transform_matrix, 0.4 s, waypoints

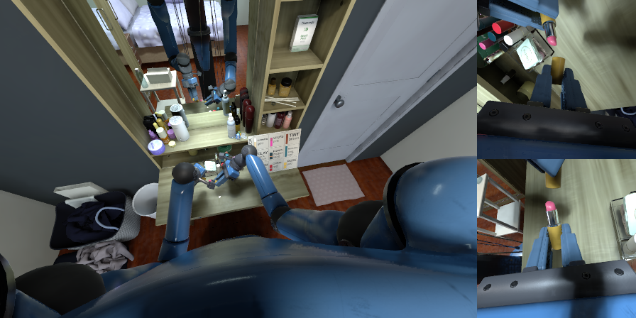R 445 29 82, -24 75 -62, 96 9 -27, 18. L 459 104 137, 37 -8 -93, -59 75 -30, 19. Base. Camera 98 -13 828, 52 -10 -85, -19 -98 0
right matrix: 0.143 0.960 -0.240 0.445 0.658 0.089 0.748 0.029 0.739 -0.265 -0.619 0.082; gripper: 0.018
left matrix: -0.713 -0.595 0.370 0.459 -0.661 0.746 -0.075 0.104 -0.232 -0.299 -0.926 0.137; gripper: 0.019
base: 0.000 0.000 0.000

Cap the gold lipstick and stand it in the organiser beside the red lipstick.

right matrix: 0.295 0.924 -0.243 0.442 0.620 0.009 0.785 0.028 0.727 -0.382 -0.570 0.085; gripper: 0.000
left matrix: -0.598 -0.701 0.387 0.456 -0.789 0.600 -0.132 0.090 -0.140 -0.385 -0.912 0.144; gripper: 0.000
